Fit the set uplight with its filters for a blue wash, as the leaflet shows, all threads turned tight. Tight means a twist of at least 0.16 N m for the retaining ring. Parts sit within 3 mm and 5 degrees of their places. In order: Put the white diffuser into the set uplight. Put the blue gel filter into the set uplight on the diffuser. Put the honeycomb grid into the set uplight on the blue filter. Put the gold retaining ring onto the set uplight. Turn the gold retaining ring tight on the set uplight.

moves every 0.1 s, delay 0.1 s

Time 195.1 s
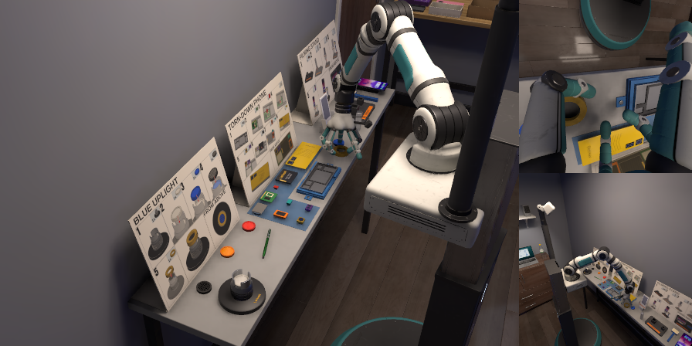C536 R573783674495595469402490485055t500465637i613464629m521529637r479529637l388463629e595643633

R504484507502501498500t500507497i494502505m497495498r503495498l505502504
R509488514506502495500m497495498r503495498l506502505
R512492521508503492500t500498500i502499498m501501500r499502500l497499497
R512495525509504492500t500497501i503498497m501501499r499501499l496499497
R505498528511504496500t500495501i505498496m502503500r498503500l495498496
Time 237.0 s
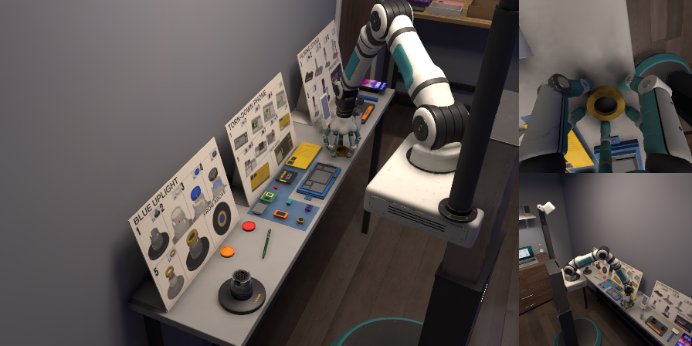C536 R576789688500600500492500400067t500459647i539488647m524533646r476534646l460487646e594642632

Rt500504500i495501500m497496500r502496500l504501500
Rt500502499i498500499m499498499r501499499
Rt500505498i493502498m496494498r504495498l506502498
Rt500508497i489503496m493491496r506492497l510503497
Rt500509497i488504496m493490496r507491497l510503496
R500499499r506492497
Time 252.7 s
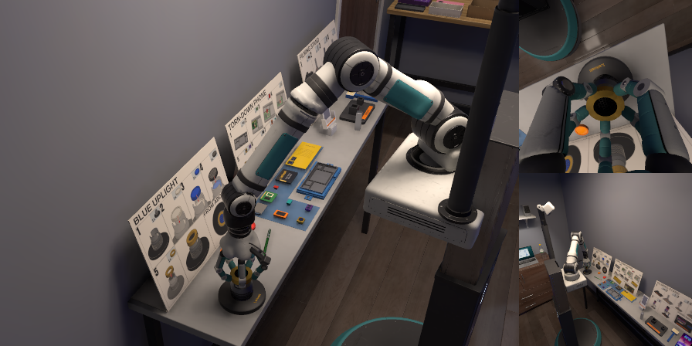C536 R488770509500600500405500531053t500465646i532489646m520527646r480527646l467489646e552631533

R502499500500551500500
R502499500500551500500
R501499500500551500500
R501499500500551500500
R502499500500550501500
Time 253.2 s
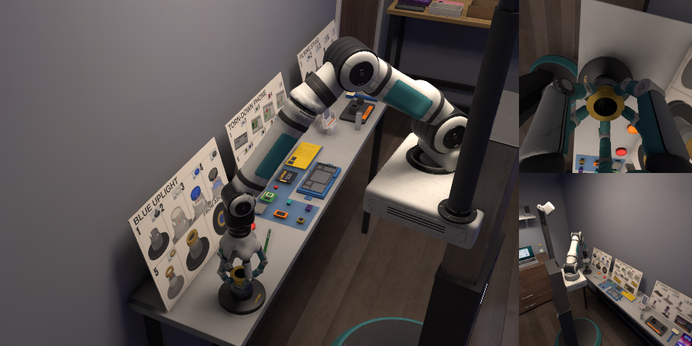C536 R488770509501600500472500596053t500465646i532490646m519527646r480527646l467489646e552631533

R502499500500550501500
R501499500500551500500
R501499500500551500500
R501499500500547500500t500505498i493502497m496494498r504493497l509502497
R501499500500530500500t500502499i498501499m499498499r501497499l503501499
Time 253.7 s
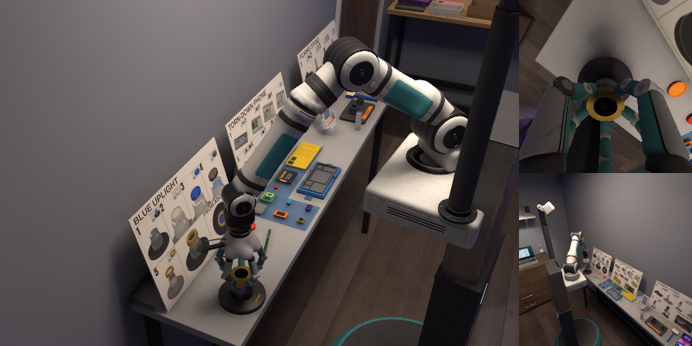C536 R488770509500600500564500577053t500465646i532490646m519527646r480528646l467489646e552631533

R501499500500512500500t500499500i501500500m500501500r499500500l499500500
R501499500500502500500
R502499500500495500500t500499500i501500500m500501500r499500500l499499500
R502499500500477500500t500499500r499501500
R501499500500459500500t500497500i503499500m502502500r498502500l497499500
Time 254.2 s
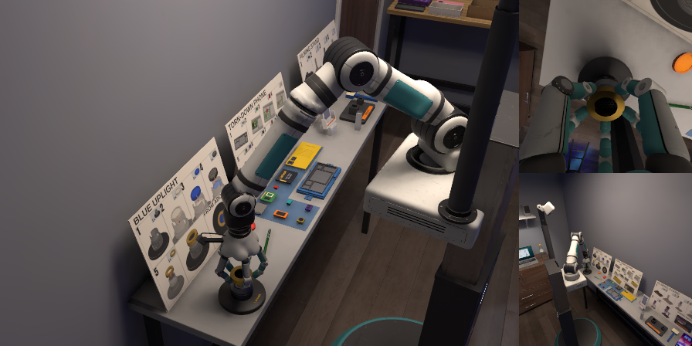C536 R488770509500600500580500559056t500464646i534490646m520529646r479529646l466489646e552631533

R501499501500451500500i502498500r499502500
R501499501499449500500t500499500
R502499501499449500500t500499500i502499500m501501500r499502500l498499500
R502499500500450500500m501501500
R501499500500449500500r499502500
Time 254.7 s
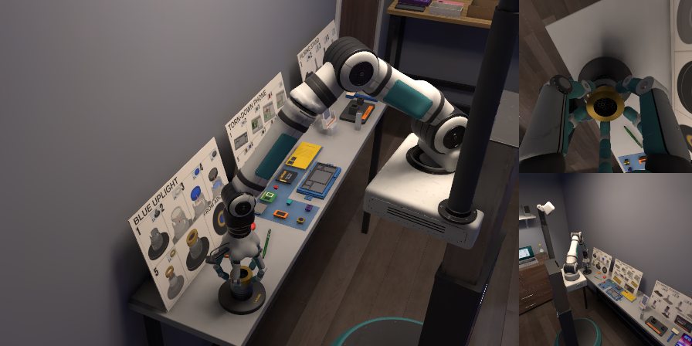C536 R488770509500600500505500600061t500461646i537488646m522531646r477531647l463488646e552631533

R501499500500449500500
R501499501500450500500m501501500
R502499501500450500500
R502499500499449500500
R501498500499449500500
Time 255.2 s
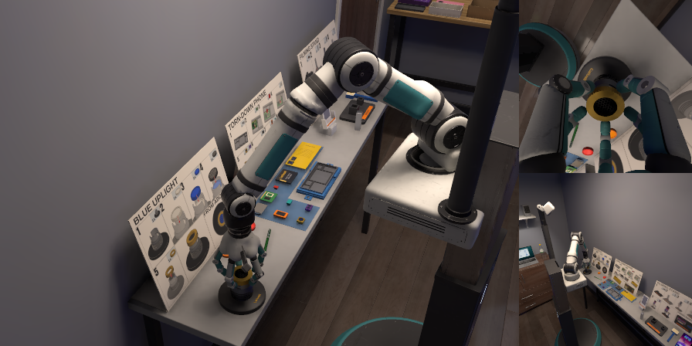C536 R488770509500600501421500561064t500460646i538488646m523532646r476533647l462487647e552631533

R501498501500450500500
R501499501500450500500
R501499500500449500500
R501499500500449500500
R502499500500449500500
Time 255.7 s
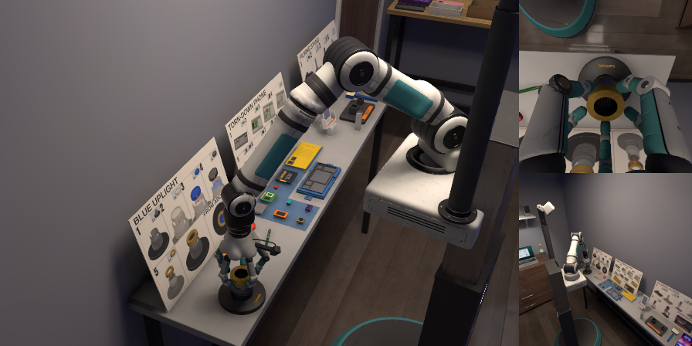C536 R488770509500600500405500469064t500460646i538488646m524533646r476533647l462487647e552631533

R502499500500450501500
R501499500500450501500
R501499500500449500500
R502499501500449500500
R502499501500450500500i499500500r501499500l501501500
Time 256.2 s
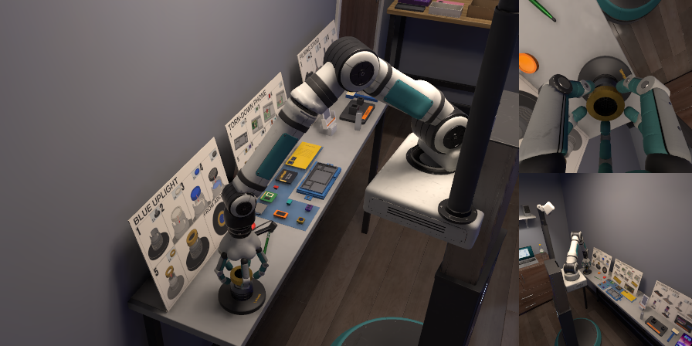C536 R488770509500600500472500404064t500460646i538488646m524533646r476533647l462487647e552631533

R501499500500450500500t500504500i496501500m498497500r503496500l504502500
R501499500500453500500
R502499500500471500500i496501500r503496500l505501500
R502498501500490500500t500504500i496501500m498497500r502497500l504501500
Rt500499500m498497500l501500500
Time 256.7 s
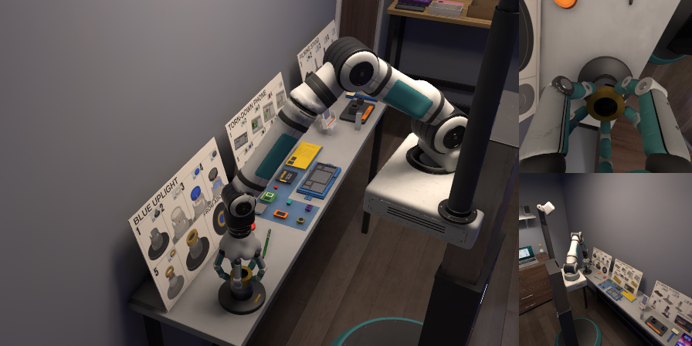C536 R488770509500600500552500415057t500464646i535489646m522530646r479529647l465489647e552631533

R501499500t500499500i499500500m500500501r501499499l501501499
R501499500500504500500t500503499i496501499m498497499r504494498l506502498
R501499500500522500500t500507498i491503497m495493497r507491496l511504496
R501499501500541501500t500509497i488504495m493491495r508489495l513504495
R502499501500549501500m493492496r507489495
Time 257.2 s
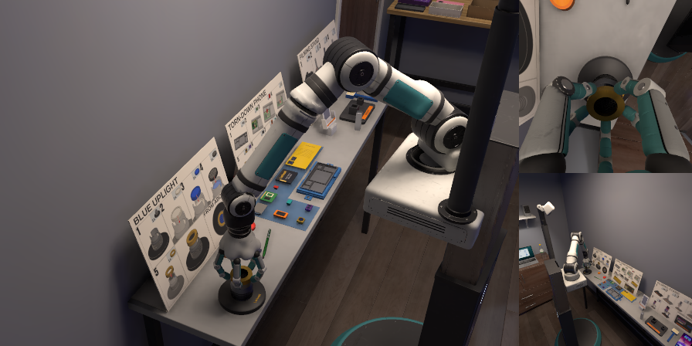C536 R488770509500600500541500409054t500465646i533489647m521528646r480528647l467489646e552631533

R502499500500550500500
R501499500500551500500i490504496m494493497r506488495
R501499500500551500500m495493497l511504496
R502499500500551500500
R502499500500551500500
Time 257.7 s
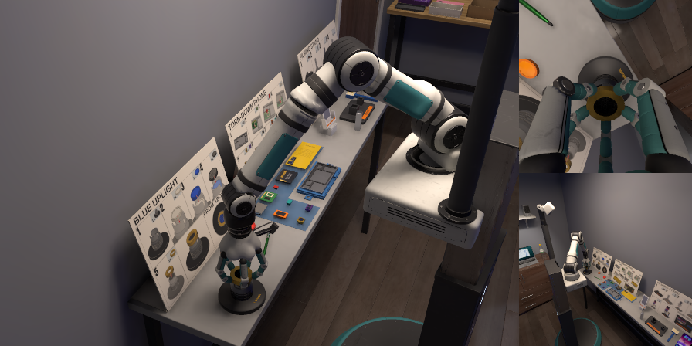C536 R488770509500600500449500414053t500466646i532489646m520527645r480528646l468489646e552631533

R501499500500550500500
R501499500500550500500
R502499500500551500500
R502499500500551501500
R501499500500551501500
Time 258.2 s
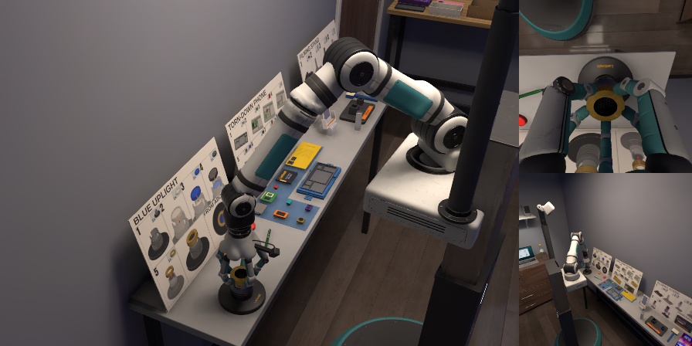C536 R488770509500600500400500494053t500466646i532489646m520527645r480528646l468489646e552632533

R501499500500551500500
R501499500500551500500
R501499500500551500500
R501499500500550501500
R501499500500550501500
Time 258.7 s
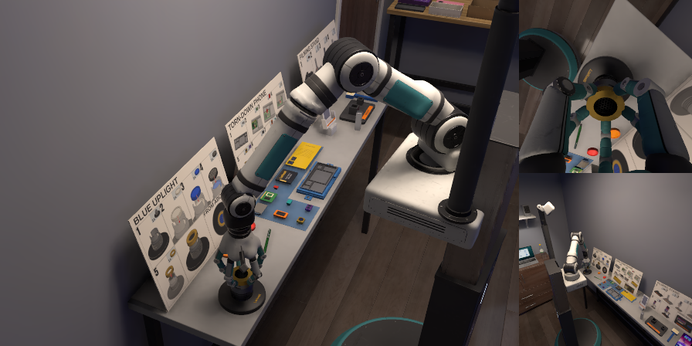C536 R488770509501600501439500579053t500466646i532489646m520527645r480528646l468490646e552632533

R501499500500551500500
R501499500500551500500
R501499500500551501500
R501499500500551501500
R501499500500550500500
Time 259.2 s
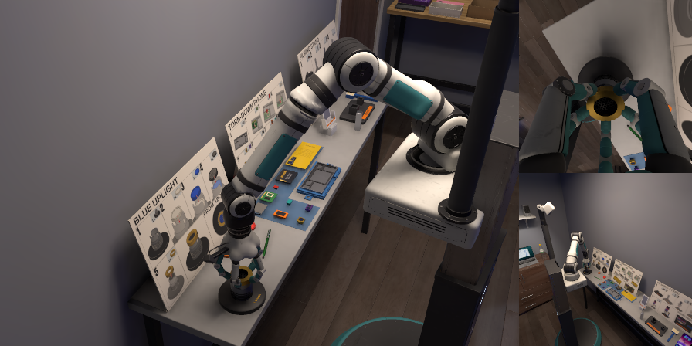C536 R488771509500600500530500595053t500466646i532489646m520527645r480528646l468490646e552632533

R501499500500547500500t500505498i493504497m496495498r504491496l508503497
R501499500500530500500t500502499i497501499m499498499r501497499l503501499
R501499500500512500500t500499500i500499500m501500500r500501500l499500500
R502499501500502500500i500499500
R502499501500495500500t500499500i501500500m500501500r499500500l499499500
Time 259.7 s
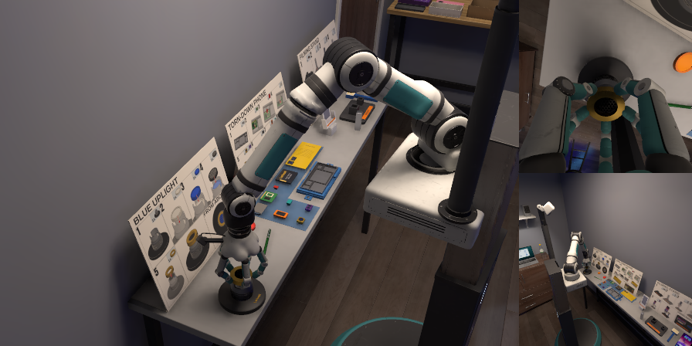C536 R488771509500600500583500556055t500465646i533489646m521528645r480530647l467490646e552632533

R501499500500477500500t500499500i501500500m500501500r499500500
R501499500500459500500t500497500i503499500m501502500r498502500l498499500
R502499500500451501500t500497500m502502500l498500500
R502499500500449501500t500498500
R502499501500449500500l498500500
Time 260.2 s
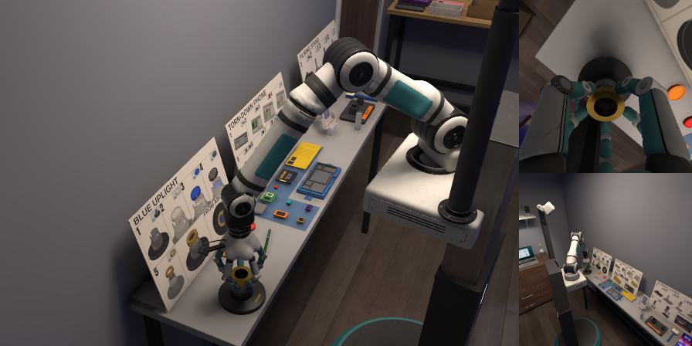C536 R488771509500600500543500590060t500462646i536488646m522530646r478531647l465488646e552632533

R501499501500449500500t500499500i501500500r499501500
R501499501500450500500m501501501
R502499500500450500500t500499501i502500501l498499501
R502499500500449500500m501501501r499500500
R501499500500449500500l499499500
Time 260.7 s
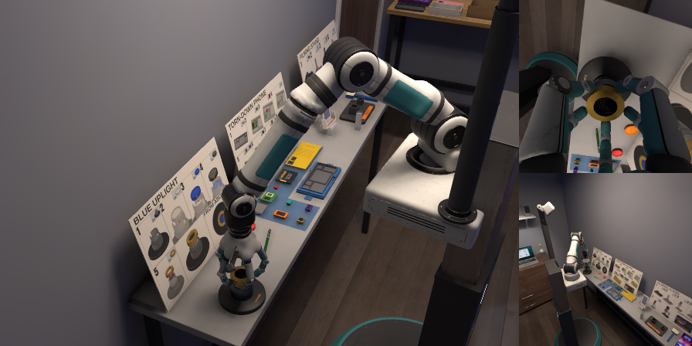C536 R488771509500600500450500587064t500460646i537488646m523532646r477533647l463488646e552631533

R501499501500450500500
R501499501500450500500
R501499500500449500500
R501499500500449500500
R502499500500450500500
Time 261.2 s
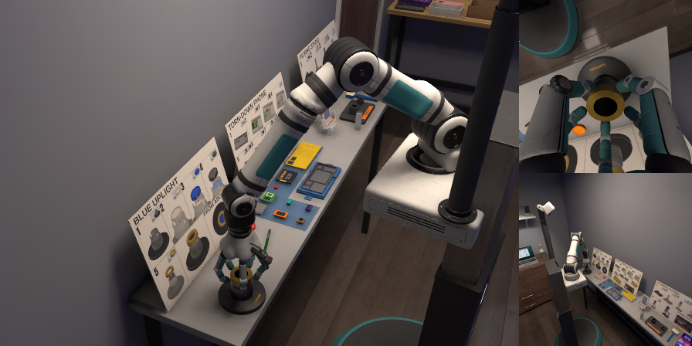C536 R488771509500600500400500507064t500460647i538488647m524532647r476532647l462487646e552631533

R502498500500450500500
R501498500500449500500
R501499501500449500500
R501499501500450500500
R502499500500450500500
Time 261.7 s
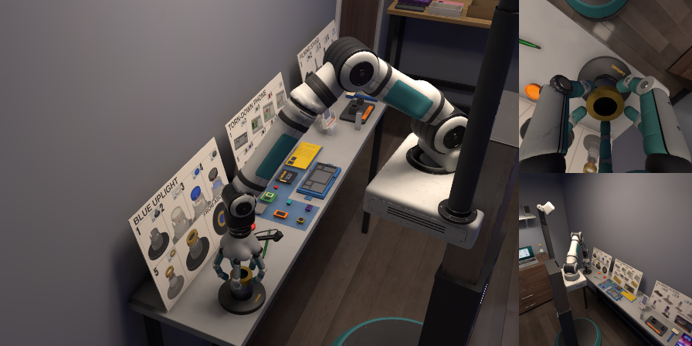C536 R488771509500600500438500422064t500460647i538488647m524532647r476532647l462487646e552631533

R502499500500449500500
R502499500500449500500t500502500i497501500m499499500r501498500l501501501
R501499501500450501500t500506500i494502500m497496500r503496500l504502500
R501499501500453501500
R501499500500471500500t500505500i495502500m497496500r503496500l505502500
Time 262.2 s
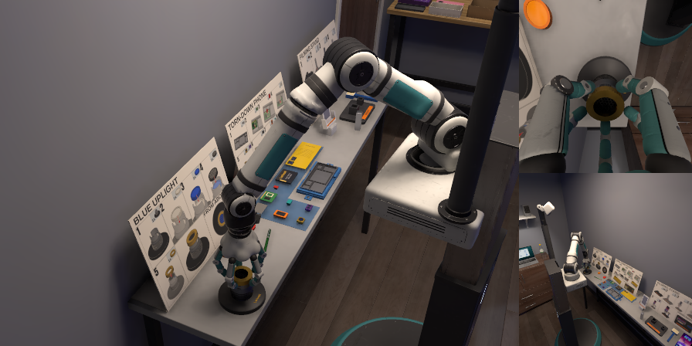C536 R488771509500600500529500404061t500462647i536488647m523531647r477531647l463488647e552631533

R501499500500490500500t500502499i497501498m498498499r502498499l503501499
Rt500505498i492502497m496494498r505495498l506502498
Rt500508497i488503495m493491496r507491496l510503496
R501498500500504500500t500508497m493490496r508491496l510503496
R501498500500523500500t500508497i488504496
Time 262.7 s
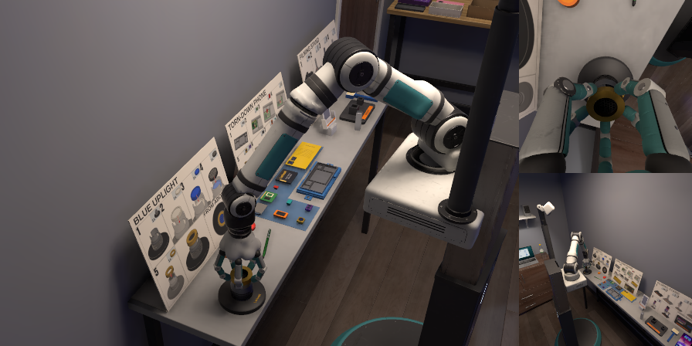C536 R488771509500600500553500415054t500466646i533489646m521529646r479528646l467489646e552632533

R501499500500542500500r507491496
R502499500500551500500
R502499500500553500500
R501499500500553500500
R501499500500552500500
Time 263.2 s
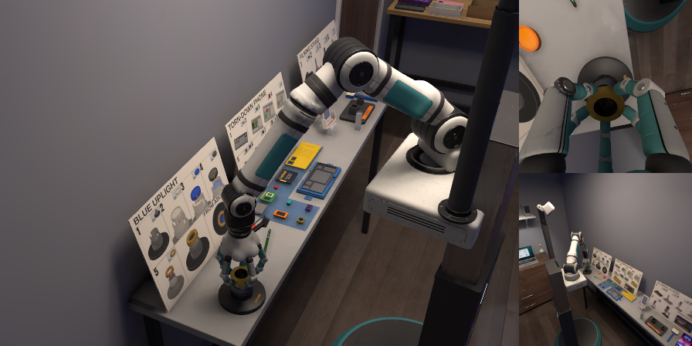C536 R488771509500600500482500402053t500466646i532489646m521528646r479528646l468490646e552632533

R501499500500552500500
R501499500500553500500
R501499500500553500500
R501499500500552500500
R501499500500552500500
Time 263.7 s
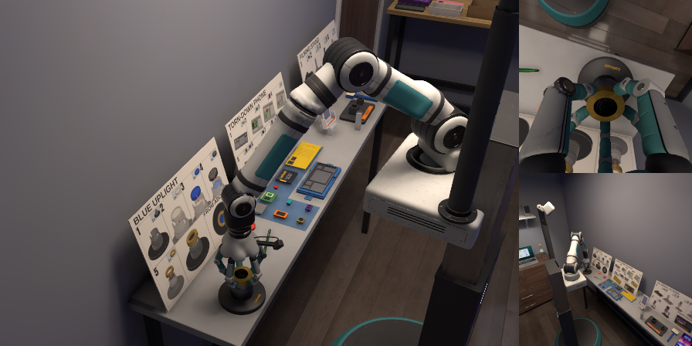C536 R488771509500600500407500463053t500466646i532489646m521528646r479528646l468490646e552632533

R501499500500553501500
R501499500500553501500
R501499500500553500500i489505496m493492496r508492496l509502497
R501499501500553500500
R501499501500552500500
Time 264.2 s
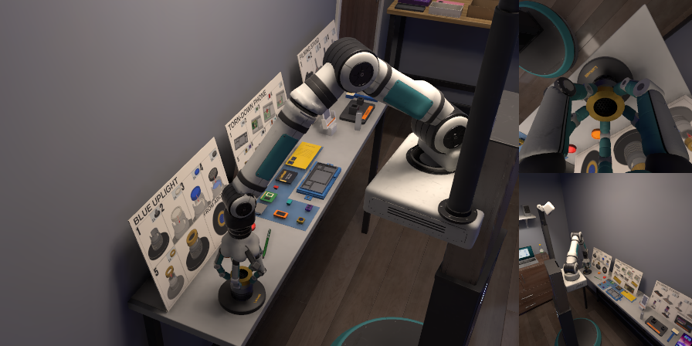C536 R488771509500600500419500558053t500466646i532489646m521528646r479528646l467490646e552632533

R501499500500552500500
R501499500500553500500
R502499501500553501500
R502499501500551501500
R501499500500542500500
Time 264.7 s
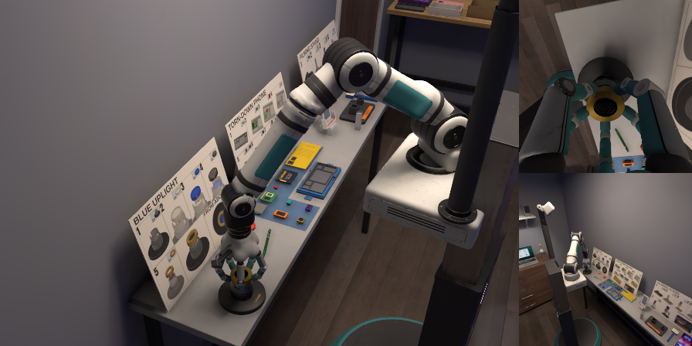C536 R488771509500600500506500600053t500466646i532489646m521528646r480528646l467490646e552632533

R501499500500532500500i490507495m492492496r506490495l509500497
R502499501500528500500
R502499501500528500500i491511495m491493496r504488495l510497497
R501500500500529500500m490495497r502489497l511494498
R501500500500527500500m488498497r500490498l512491497
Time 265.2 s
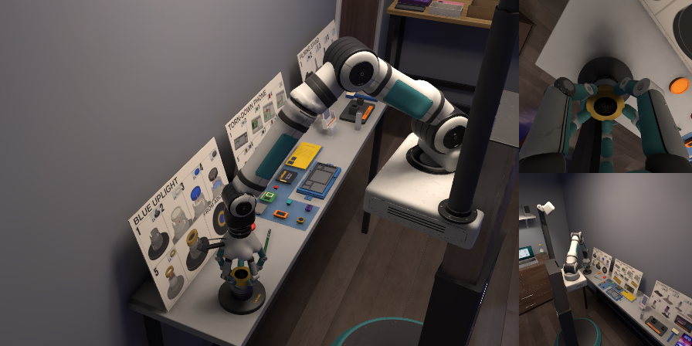C536 R488771509500600500564500577051t500467646i532489646m523525645r483528645l466495645e552631533

R502501500500517500500i493506498m486499497r499488498l510498497
R503501500
R503501499500502500500i495504498m487497496r497487497l510503496
Ri494504498m495493497r496487498l509503497
hold
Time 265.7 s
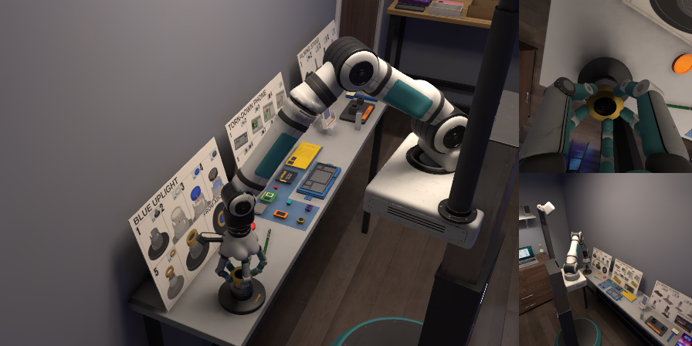C536 R488770509500600500581500558051t500466646i530491646m517529645r485529645l468487646e552631533

Rt500508497i493505497m497492497l509504497
R501499500500500500500
hold
Rm497492497r499486496l508504497
hold
R501499500i494504498m498491497l508505497
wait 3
Rt500507497m498492497r501487496l508506497
Rt500504499i497502499m500496499r500494498l504503499
Rt500499500i500500501m500500501r500500501l500499500
Ri501500500m500501500r499500500
Rt500499500i501500500r499500500l499500500
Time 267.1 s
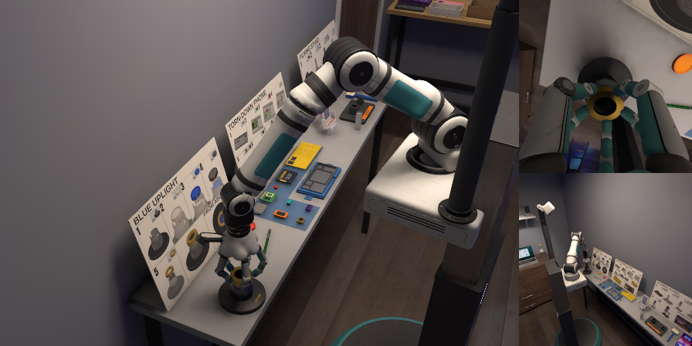C536 R488770509501600500581500558055t500465646i531490646m518529646r481531647l467488646e552632533

Rt500499500m501500500l499500500
Rt500498500i502500500m501501500r499501500l498500500
Rt500495500i506498500m504504500r496504500l495498500
Rt500494500i507497500m506505500r494504500l494499500
Ri507497500m505504500r496503500
Rr498501500
hold
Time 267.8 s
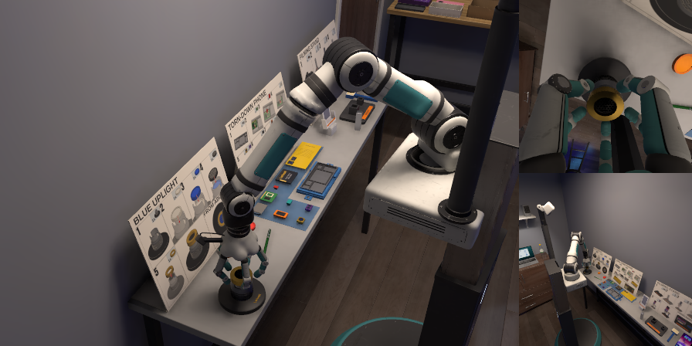C536 R488770509501600500581500558068t500458646i539487646m524534646r476535647l461487646e552632533

hold
hold
R502492500
R503485500500500501500
R501482499499500503500
R498483499498499506500
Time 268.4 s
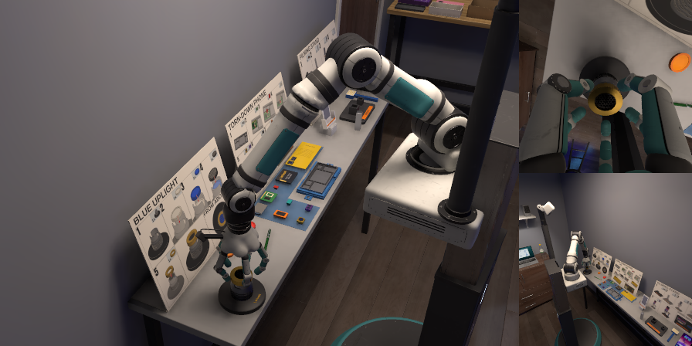C536 R488766509499600500581501558069t500458646i540487646m524535646r475535647l460487646e554629534

R496485498496498510500
R495488498495498514500
R494490498495498516500
R494490498495497516500
R495489498495496517500
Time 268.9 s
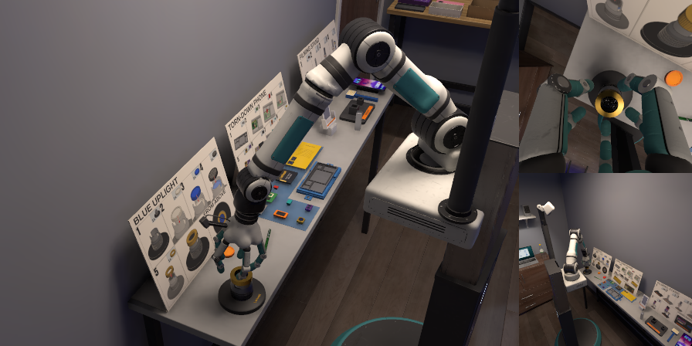C536 R484760508477597491576524560069t500458646i540487646m524535646r475535647l460487646e560622536

R497489499495497517500
R498488499495497517500
R499488499495496517500
R500487500495497517500
R500486501496497517500
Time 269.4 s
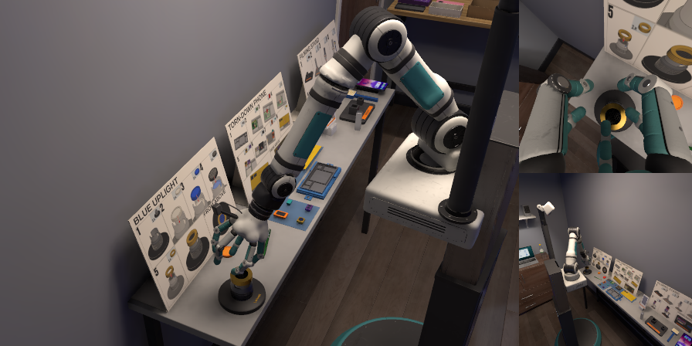C536 R481753506448583480560552561069t500458646i540487646m524535646r475535647l460487646e566616539

R501486502496498517500
R502486502496498517500
R503487501497498515500
R503488501497499512500
R503490501498499508500
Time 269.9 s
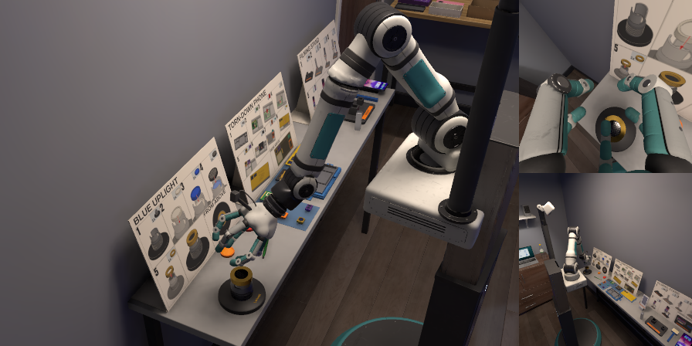C536 R481746506427563473539571559069t500458646i540487646m524535646r475535647l460487646e569614539

R503492501499499505500
R503495501499500503500
hold
hold
hold
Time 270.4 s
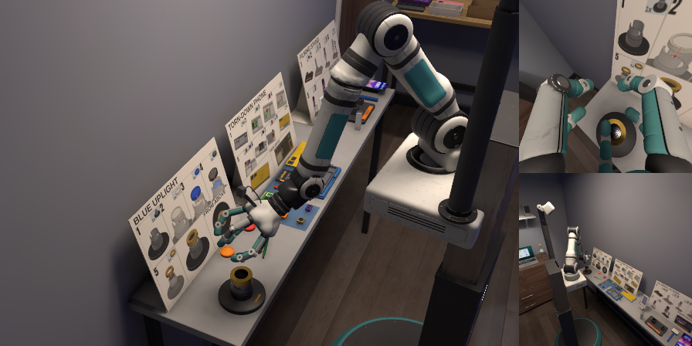C536 R482743507423557471534574558069t500458646i540487646m524535646r475535647l460487646e569614540

hold
hold
hold
R501499500
hold
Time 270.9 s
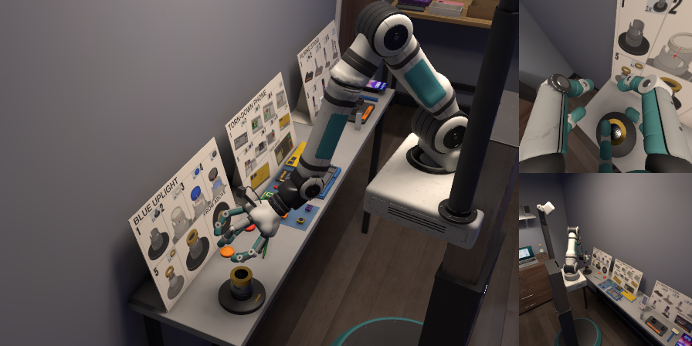C536 R482743507423557471534574558069t500458646i540487646m524535646r475535647l460487646e569614540

hold
hold
hold
hold
hold
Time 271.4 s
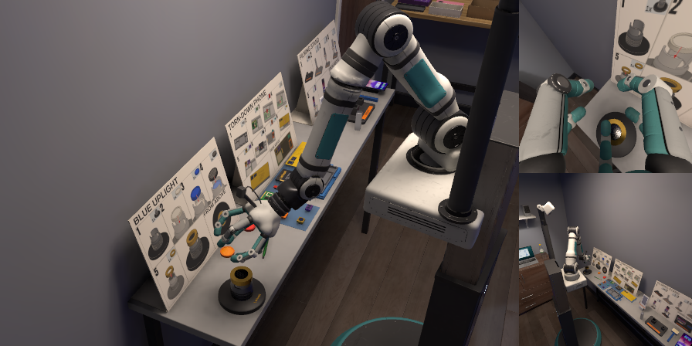C536 R482743506423557471534574558069t500458646i540487646m524535646r475535647l460487646e569614540

done
